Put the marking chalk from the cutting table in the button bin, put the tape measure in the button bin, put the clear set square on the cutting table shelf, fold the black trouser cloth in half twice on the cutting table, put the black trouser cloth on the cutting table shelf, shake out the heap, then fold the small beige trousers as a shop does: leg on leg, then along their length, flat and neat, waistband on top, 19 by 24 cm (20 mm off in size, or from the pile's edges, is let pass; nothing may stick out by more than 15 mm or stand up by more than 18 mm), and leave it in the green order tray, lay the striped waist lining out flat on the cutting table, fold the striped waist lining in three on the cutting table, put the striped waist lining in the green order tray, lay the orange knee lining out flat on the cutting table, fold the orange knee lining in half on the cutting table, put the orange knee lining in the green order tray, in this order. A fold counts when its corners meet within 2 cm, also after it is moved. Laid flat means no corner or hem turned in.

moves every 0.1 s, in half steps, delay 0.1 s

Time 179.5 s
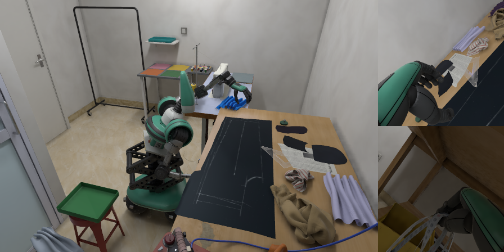C530 R581796557563577506577436507000t513548624i521552626m503546625r488547621l472549609e449774561 L588663611527594479426534558057t515490624i521418626m504417625r487417621l472415609e521678692

R500500500
hold
hold
hold
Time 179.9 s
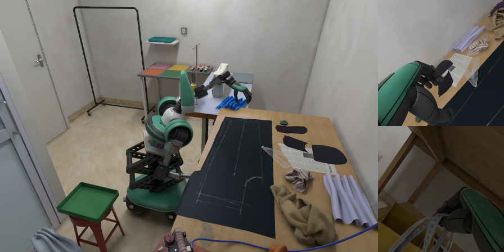C530 R581796557563577506577436507000t513548624i521552626m503546625r488547621l472549609e449774561 L588663611527594479426534558057t515490624i521418626m504417625r487417621l472415609e521678692

hold
hold
hold
hold
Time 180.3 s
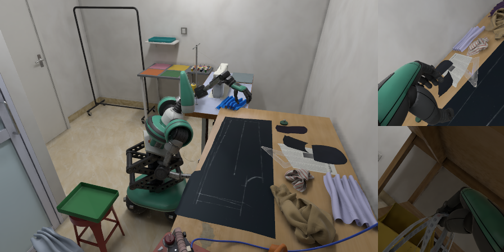C530 R581796557563577506577436507000t513548624i521552626m503546625r488547621l472549609e449774561 L588663611527594479426534558057t515490624i521418626m504417625r487417621l472415609e521678692

hold
hold
hold
hold
